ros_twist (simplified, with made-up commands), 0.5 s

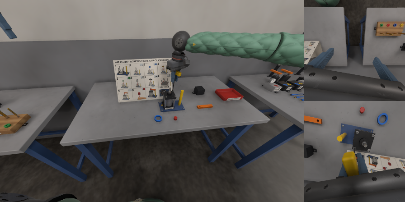R 721 -69 200, 0 0 -100, -60 80 0, 17. L 546 655 448, 0 0 -100, 0 100 0, 110. Base. Camera 145 12 508, 76 8 -65, 10 -99 0

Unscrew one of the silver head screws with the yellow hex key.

right_twist: {linear: {x: 0.000, y: -0.001, z: 0.003}, angular: {x: 0.01, y: 0.01, z: -1.99}}
right_gripper: {position: 0.000}
left_twist: {linear: {x: 0.000, y: 0.001, z: 0.000}, angular: {x: 0.00, y: 0.00, z: 0.00}}
left_gripper: {position: 0.110}
cmd_vel: {linear: {x: 0.000, y: 0.000}, angular: {z: 0.000}}
